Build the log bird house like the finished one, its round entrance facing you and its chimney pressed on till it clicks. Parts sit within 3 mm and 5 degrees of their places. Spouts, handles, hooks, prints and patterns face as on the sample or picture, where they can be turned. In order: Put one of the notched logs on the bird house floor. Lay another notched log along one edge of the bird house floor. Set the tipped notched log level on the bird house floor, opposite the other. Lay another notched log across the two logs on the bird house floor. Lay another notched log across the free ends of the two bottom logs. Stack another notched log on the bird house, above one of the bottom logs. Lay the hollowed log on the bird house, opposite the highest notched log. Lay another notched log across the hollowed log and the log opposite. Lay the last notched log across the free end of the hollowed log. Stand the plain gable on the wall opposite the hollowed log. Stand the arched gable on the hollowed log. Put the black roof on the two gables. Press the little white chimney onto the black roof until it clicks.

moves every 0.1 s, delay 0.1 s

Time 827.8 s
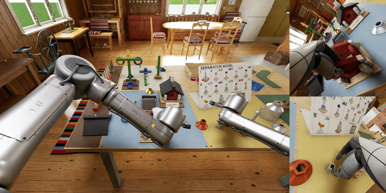C538 R612646377500600500565500576019t515526634i517575636m507547580r489544572e635592276 L512635358473596508505510401013t516464634i526437636m507435635r489453560e447548331 E500538

L499505499
hold
hold
hold
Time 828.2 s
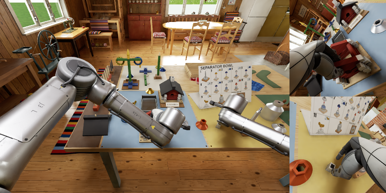C538 R612646377500600500565500576019t515526634i517575636m507547580r489544572e635592276 L512637359473596508505510401013t516464634i526437636m507435635r489453560e447550331 E500538

R500505499
R501512499
R500515499
R500514499500501500500
R500513499
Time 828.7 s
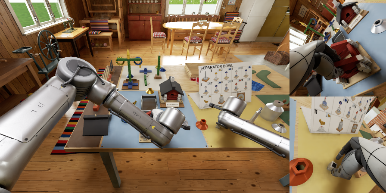C538 R613650377500600500565500576019t515526634i517575636m507547580r489544572e634594276 L512637358473596508505510401013t516464634i526437636m507435635r489453560e447550331 E500538

R499510498
R499505498
hold
hold
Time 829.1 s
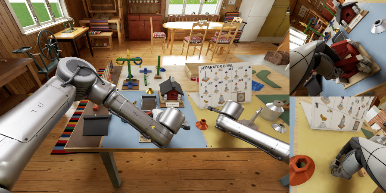C538 R613655377500600500565500576019t515526634i517575636m507547580r489544572e633597276 L512637358473596508505510401013t516464634i526437636m507435635r489453560e447550331 E500538

Rt500502500i499497500
Rt501505500i500494500
Ri500493499
Rt501504500i501493499
Rt500504500i500494500
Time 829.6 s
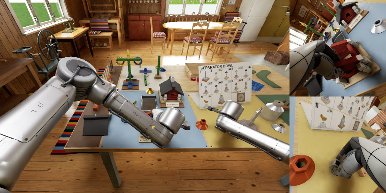C538 R613655377500600500565500576012t515530634i517570636m507547580r489544572e633597276 L512637358473596508505510401013t516464634i526437636m507435635r489453560e447550331 E500538

hold
Rt501508498i501493498r500500499
Rt502524491i504477490m500500497r500500497
Rt504538482i507464480
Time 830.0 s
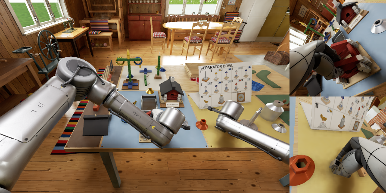C538 R613655377500600500565500576009t515532634i517566636m507547580r489544572e633597276 L512637359473596508505510401013t516464634i526437636m507435635r489453560e447550331 E500538

Rt505541480i508462478m500500496r500500497
Rt505542479i508461477m500500497r500500497
Rt505541480m500500497r500500497
Rt505541480i508460477m500500497r500500497
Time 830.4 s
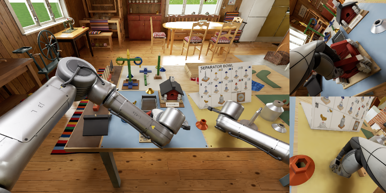C538 R613655377500600500565500576006t516534634i517565635m507547576r489544568e633597276 L512637358473596508505510401013t516464634i526437636m507435635r489453560e447550331 E500538

Rt505540480m500500497r500501497
Rt505541480m500500497r500501497
Rt505541480m500500497r500501497 Lt504482494i498509497m499507497
Rt505541480m500500497r500501497 Lt501494498i499503499m500502499
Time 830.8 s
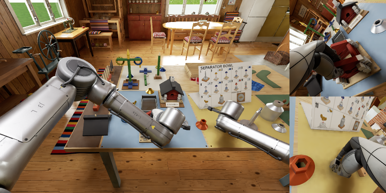C538 R613655377500600500565500576006t516534634i517565635m507547572r489545564e633597276 L512637358473596508505510401013t516464634i526437636m507435635r489453560e447550331 E500538

Rt505541480m500500497 Lt500501500i500499500m500499500
Rt505541480m500501497r500501498
Rt505541480r500501499 Li500499500m500499500
Rt505541480 Lt500501500m500499500
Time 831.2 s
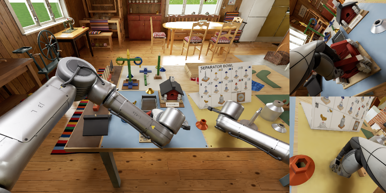C538 R613655377500600500565500576006t516534634i517565635m507548569r489546561e633597276 L512637358473596508505510401016t516467635i526435636m507433635r489453560e447550331 E500538

Rt505541480 Lt500502500i500497500m500497500
Rt505541480 Lt499506500i500493500m500494500r500501503
Rt505540480 Lt499504500m500495500r500503506
Rt505540480 L499500499m500498500r500503507
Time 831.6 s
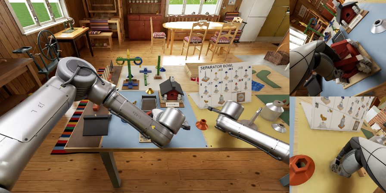C538 R613655377500600500565500576006t516534634i517565635m507548568r489546560e633597276 L512637358473596508505510401022t515469635i526432636m507430635r489453561e447550331 E500538

Rt505541480 Lr500502507
Rt504540480
R499497499t504540480 L499497499r500500503
R499488499t504540480 L499487499
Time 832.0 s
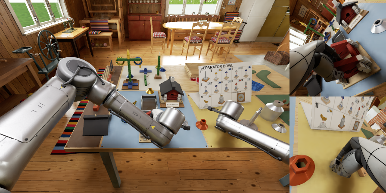C538 R613655377500600500565500576006t516534634i517565635m507548568r489546560e633597276 L512637359473596508505510401028t515472635i526427636m507428635r489457569e447550331 E500538

R497477499500499500500t504540480e504488504 L496476500m500499500r500500501
R488466498500498500500t504540480e504484507 L486468502t500502499i500497499m500497500
R478461497500496500500t504540480 L474465505501500500500
R466465497500493500500t504540480 L461475510502500500500t500502500e464480497
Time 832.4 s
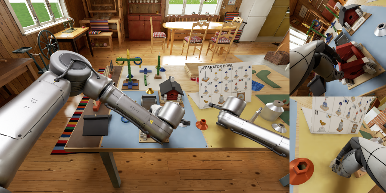C538 R610647377500600500564500577006t516534634i517565635m507548568r489546560e634592276 L510628359473596508505510401029t515472634i526427636m507427635r489457571e443544331 E500538

R457473497500491500500t504540480 L452488512502500500500e458486495
R452480496500491500500t504540480 L448496513502500500500e454495494
R451482496499491500500t504540480 L448500514503501500500e454498492
R451482496499490500500t504540480 L448503513503501500500e454498489
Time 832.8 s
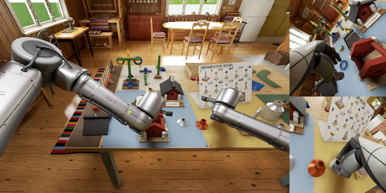C538 R594634376500600501555500584006t516534633i517565635m507548568r489546560e633590281 L491621365473596511505513401033t515474634i526425635m507425635r489457571e425537329 E500538

R451484495500490500500t504540480 L448503512503500500500e456501487
R454483496500491500500t504540480 L448503513503500500500e457502485
R458485496500491500500t504540480 L448504513e458502483
R468489497500493500500t504540480 L448506513502500500500e461503482
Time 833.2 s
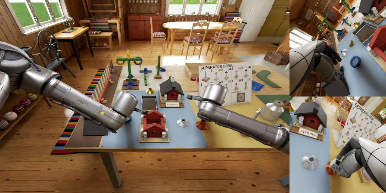C538 R573627375500600500542499591006t516534633i517565635m507548568r489546560e626590290 L469622371474595516504517402033t515474634i526424635m507425635r489457571e405536324 E500538

R479491498500496500500t504540480 L449505513503500500500e464503481
R489496498499498501500t504540480 L449505513503500500500e464504479
Rt504540480 L450505513503501500500e466504478
Rt504540480 L452506512503501500500e472505480
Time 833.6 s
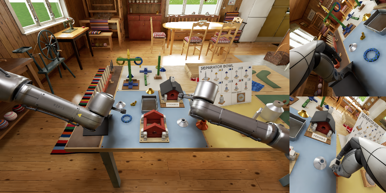C538 R563624374500600500535500594006t516534633i517565635m507548568r489546560e623590294 L446625378474595519504520402033t515474634i526424635m507425635r489457571e388538315 E500538

Rt504540480 L457508510503500500500e479506484
Rt504540480 L472513506
Rt504540480i508459476 L488515503
Rt504540480 L498509500
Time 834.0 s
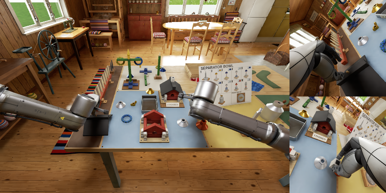C538 R563624374500600500535500594006t516534633i517565635m507548568r489546560e623591295 L429630383474594522503524403033t515474634i526424635m507425635r489457571e378540308 E500538

Rt504540480 L501502499
Rt504540480
Rt504540480
Rt504540480
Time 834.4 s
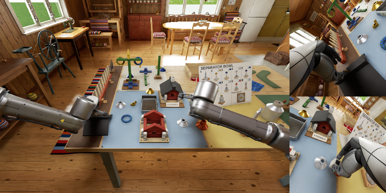C538 R563624374500600500535500594006t516534633i518565635m507548568r489546560e623591294 L428633383474594522503524403033t515474634i526424635m507425635r489457571e378542308 E500538

Rt504540480
R501499499t504540480
R501500499t504540480 L501498499
Rt504540480
Rt504540480 L501499499
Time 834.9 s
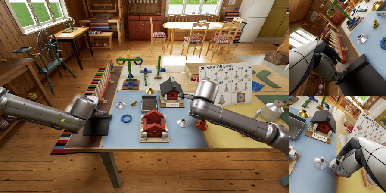C538 R563625374500600500535500594006t516534633i518565635m507548568r489546560e623591294 L428632383474594522503524403033t515474634i526424635m507425635r489457571e378542308 E500538

Rt504540480
Rt504540480
Rt504540480 L500503499
Rt504540480 L500510499501500500500
Rt504540480 L500516499
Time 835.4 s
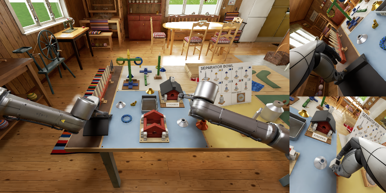C538 R563625374500600500535500594006t516534633i518565635m507548568r489546560e623591294 L428634383474594522503524403033t515474634i526424635m507425635r489457571e378542308 E500538

Rt504540481 L500517499
Rt504540481 L500516498
Rt504540480 L500514499e505508505
Rt504540480 L500510499e504506504
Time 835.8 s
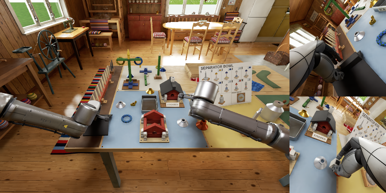C538 R563625374500600500535500594006t516534634i518565635m507548568r489546560e623591294 L428641383474594523503524403033t515474634i526424635m507425635r489457571e379548309 E500538

Rt504540480
Rt504540481
Rt504540481 Lt501497500m500502500
Rt504540481 Lt501494500i499504501m500505500
Rt504540480 Lt501494500
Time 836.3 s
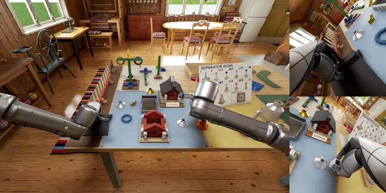C538 R563624374500600500535500594006t516534634i518565635m507548568r489546560e623590294 L428643383474594523503524403032t515473634i526424635m507425635r489457571e380549310 E500538

Rt504540481 Lt501495500i500505500m500505500
Rt504540481i508459476 Lt500501500i500506500m500505500
Rt504540481 Li500506500m500505500
Rt504540481 Li500506500m499500500
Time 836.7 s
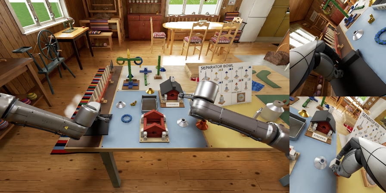C538 R563624374500600500535500594006t516534634i517565635m507548568r489546560e623590294 L428643383474594523503524403022t515468635i526430636m507431636r489457571e380549310 E500538

Rt504540481 Li500507500
Rt504540481 Lt500498499i500502499m500501499
Rt504540481 Lt501489497i499504498m500506498r500500499
Rt504540481 Lt502481495i498507497m500510497r500500497
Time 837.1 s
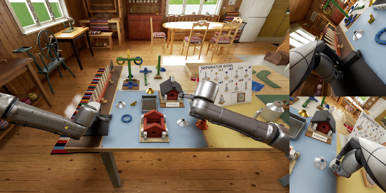C538 R563624374500600500535500594006t516534634i517565635m507548568r489546560e623590294 L428643383474594523503525403022t515471635i526436636m507431636r489457571e380549310 E500538

Rt504540481 Lt502477493i498511496m499511496
Rt504540481 Lt502478493r500500497
Rt504540481 Lt502479493r500500497
Rt504540481 Lt502479494r500500497
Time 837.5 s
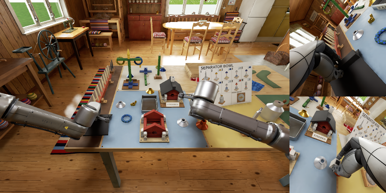C538 R563624374500600500535500594006t516534634i517565635m507548568r489546560e623590294 L428643383474594523503524403017t516468634i526435635m506434635r489457568e380549310 E500538

Rt504540481 Lt502479494r500499497
Rt504540481 Lt502479493r500499497
Rt504540481 L500498499t501479493r500499497
Rt504540481 L501489499t501479493r500499497
